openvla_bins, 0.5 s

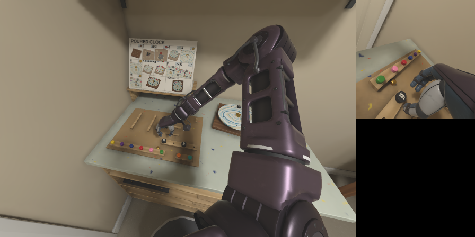R -61 77 577, -7 72 69, -100 -10 0, 31, tips 13 18 105, 20 61 105, 5 61 106, -8 34 55, -18 33 50. Base. Head -34 44. Camera 531, 0 -72 -69

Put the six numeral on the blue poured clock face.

122 134 132 127 125 125 97 128 128 128 128 128 128 128 128 128 128 128 128 128 128 128 128 128 128 128 128
